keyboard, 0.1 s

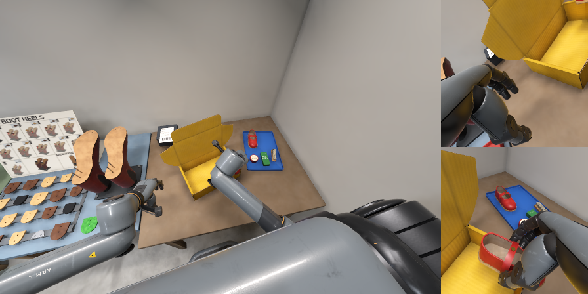R 52 593 381, -30 92 25, 82 12 55, 49, tips 17 10 124, 26 77 125, 6 75 124, -15 75 121. L -249 576 204, -1 100 0, 9 0 -100, 62, tips 17 -8 123, 27 -86 124, 6 -86 125, -16 -87 121. Base. Head -17 52. Camera 713, 0 78 62, 100 0 0

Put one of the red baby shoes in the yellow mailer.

R> a17 f1 s6 x15
